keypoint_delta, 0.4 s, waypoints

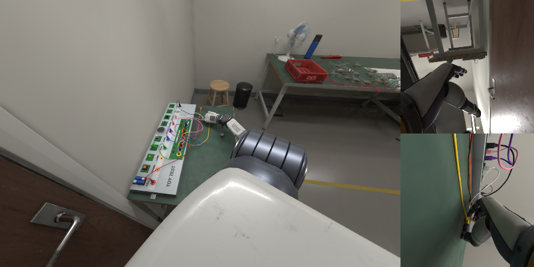R 69 677 749, 1 62 79, -99 -9 9, 10, tips 17 30 106, 18 65 108, 6 44 74, -10 40 66, -21 39 60. L -193 695 -282, -45 -70 56, -29 -47 -83, 96, tips 15 12 123, 21 -106 124, 4 -106 125, -13 -107 122, -28 -104 102. Base. Head -55 48. Camera 1431, 0 75 66, 100 0 0

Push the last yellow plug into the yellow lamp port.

R500502500495500500504501499t501504500i501495500m500500500r500500500l500500500 L500500500 B500500500 E501500
